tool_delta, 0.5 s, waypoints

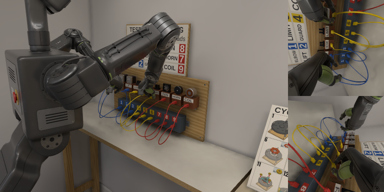R 42 316 1137, 43 75 50, -74 -2 67, 3, tips 15 34 124, 16 61 125, 7 45 63, -11 43 56, -22 41 51. L -166 313 1194, -36 72 60, -86 0 -51, 16, tips 15 -25 125, 15 -69 126, 6 -43 74, -10 -41 66, -21 -39 60. Base. Camera 509, 0 27 96, 100 -1 0

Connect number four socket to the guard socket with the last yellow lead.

R497499502500500500497t501512496i502488496m500500499r500500500l500500500 L500500500t500500500i500500500m500500500r500500499l500500500 B500500500
